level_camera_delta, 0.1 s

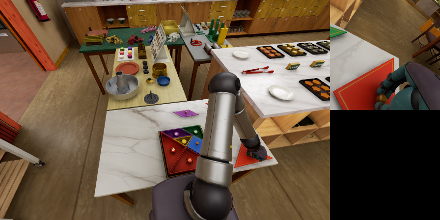R 519 796 322, 0 100 0, 99 1 -10, 11, tips 15 31 125, 24 57 126, 6 58 126, -10 40 66, -22 39 59. Base. Camera 825, 0 76 65, 100 0 0

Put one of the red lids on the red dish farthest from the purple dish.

R499488500500500500489t501510497i499495498m500497498r500500497l501500498 B500500500
